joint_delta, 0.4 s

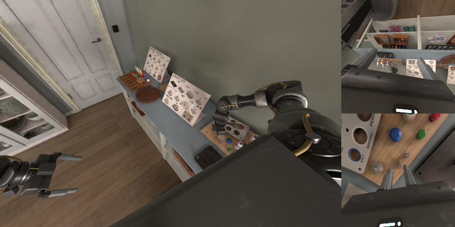R joints 61 65 -103 96 -63 -22 62, 342 -528 90, -11 -19 -98, -86 51 0, 28. L joints 102 63 -119 126 -43 14 55, 389 250 319, -7 -57 -82, 99 -13 0, 110. Torso joints 893. Base. Camera 119 -35 815, 58 -29 -76, -45 -89 0

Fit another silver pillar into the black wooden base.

R492496499489511499493500
